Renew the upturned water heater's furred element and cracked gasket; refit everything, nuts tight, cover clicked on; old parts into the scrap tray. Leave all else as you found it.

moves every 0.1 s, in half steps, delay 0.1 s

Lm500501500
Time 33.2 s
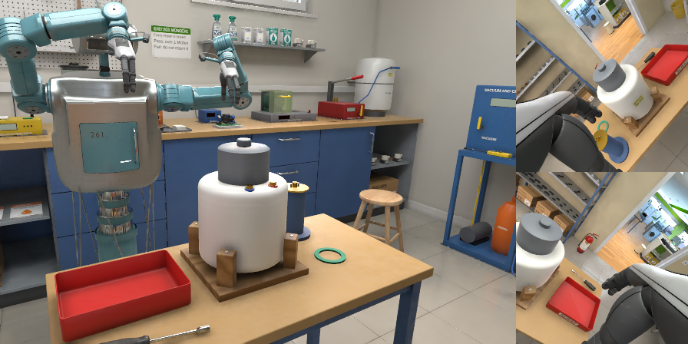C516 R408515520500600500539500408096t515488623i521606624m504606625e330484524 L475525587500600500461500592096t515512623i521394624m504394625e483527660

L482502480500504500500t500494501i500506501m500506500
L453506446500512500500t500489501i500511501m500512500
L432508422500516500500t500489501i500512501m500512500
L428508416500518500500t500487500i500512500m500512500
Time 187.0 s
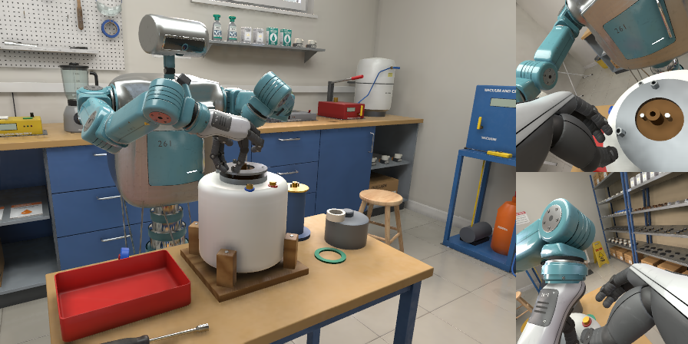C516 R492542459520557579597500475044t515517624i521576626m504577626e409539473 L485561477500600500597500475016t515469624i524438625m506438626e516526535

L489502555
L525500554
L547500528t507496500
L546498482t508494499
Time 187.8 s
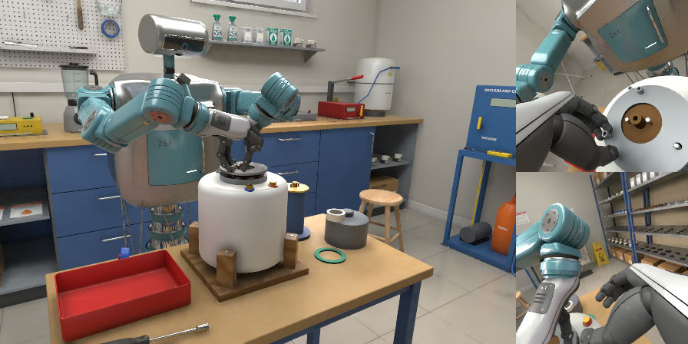C516 R492542460520557579597500475044t515517624i521576626m504577626e409539473 L488561480500600501597501475019t516468625i525433626m507436626e519527537

L481500550m500500499e550512535
L525500556m500499500e559506547
L547500530
L544498482t506495499
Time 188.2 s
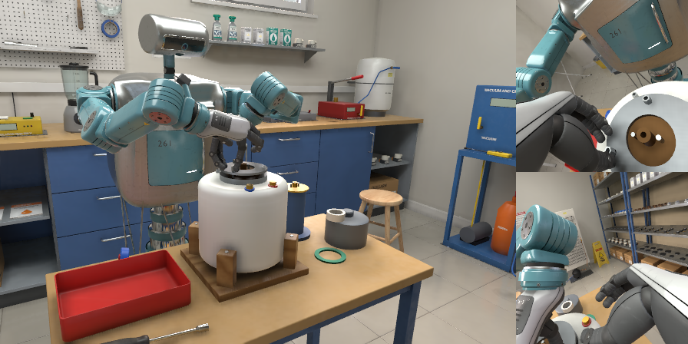C516 R492542459520557580597500475044t515517624i521576626m504577626e409539473 L485561485501600500597499475020t510473625i523438625m506438625e526528542

L517500448t501499499
L476502442
L457502472m499509497
L455500516m500503499
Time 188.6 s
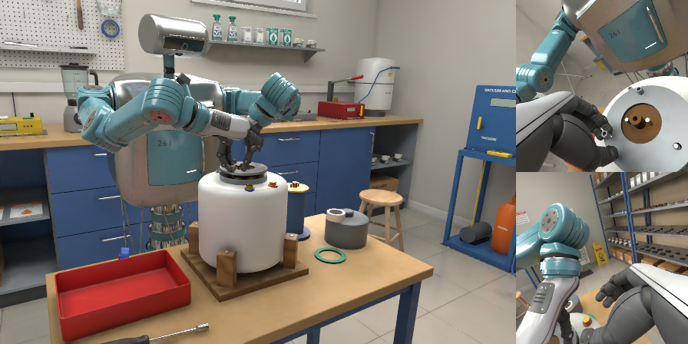C516 R492542460520557579597500475044t515517624i521576626m504577626e409539473 L488561480500600501597501475019t516468624i525433626m507435626e519526537

L483500550i500501500m500501500
L525498556e559508547
L547500528e533498527
L544500480t505496500
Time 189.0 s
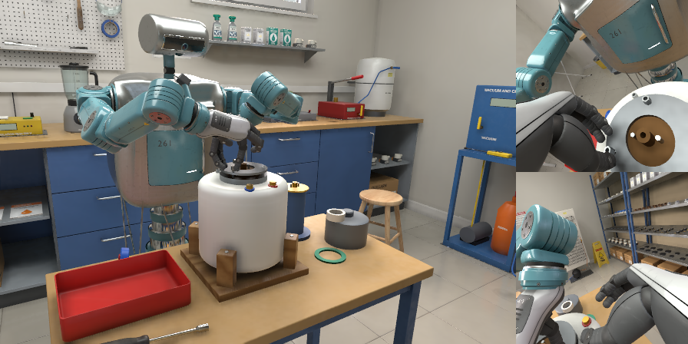C516 R492542459520557580597500475044t515517624i521576626m504577626e409539473 L485561486500600500597500475019t511472624i524438625m507438625e526528542

L515500448t501499500
L477502444
L466502461m499507498
L480500480i499505499
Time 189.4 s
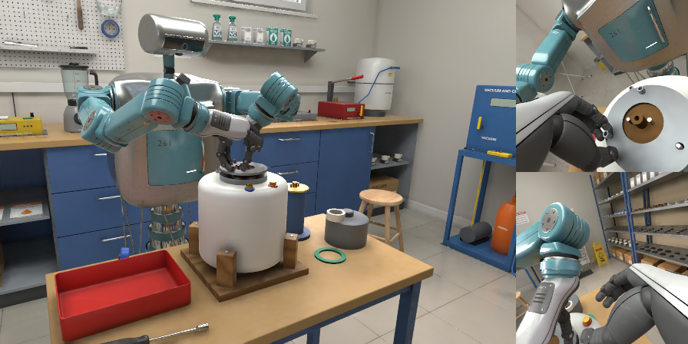C516 R492542460520557579597500475044t515517624i521576626m504577626e409539473 L487561479500600500597501475019t515469624i525434626m507436626e519526537

Li500501500m500501500
L500500500m500499500
hold
L500500504m500499500
